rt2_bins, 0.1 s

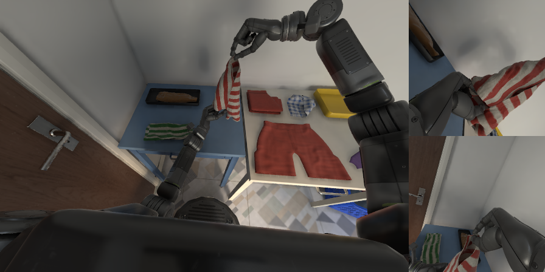R 561 -53 1142, -7 60 -80, 39 75 53, 0, tips 14 38 123, 17 52 124, 7 45 62, -11 43 55, -22 42 51. L 561 -40 890, 40 -88 24, -91 -42 0, 14, tips 15 -26 124, 15 -67 125, 6 -44 75, -10 -40 66, -22 -39 59. Base. Head 5 55. Camera 83 5 1372, 54 5 -84, 9 -100 0

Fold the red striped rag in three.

0 128 128 128 128 128 128 255 128 128 128 128 128 128 128 128 128 128 128 128 128 128 128 128 128 128 128 128 128 217 128 128 128 128 128 128 128 128 128 128 128 128 128 128 128 128 128 128 128 128
